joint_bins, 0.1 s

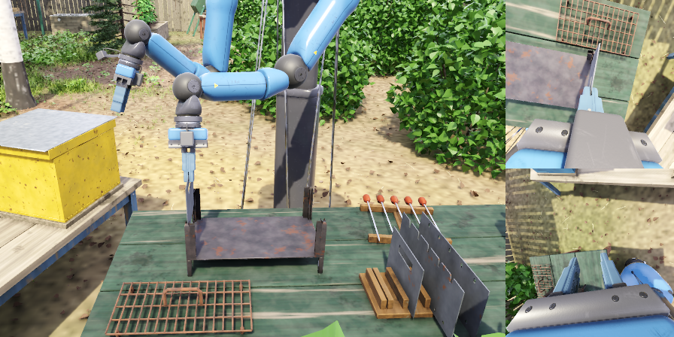R joints 25 2 127 0 -106 -140, 449 -388 340, 35 -16 -92, -86 -45 -25, 40. L joints -36 33 62 -17 -85 61, 595 -72 231, 31 14 -94, 42 -91 0, 2. Torso joints 832. Base. Camera 1462 450 687, -85 -34 -40, -38 93 1

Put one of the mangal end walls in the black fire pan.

128 128 128 128 128 128 109 128 129 118 128 137 131 0 128 128 128 128
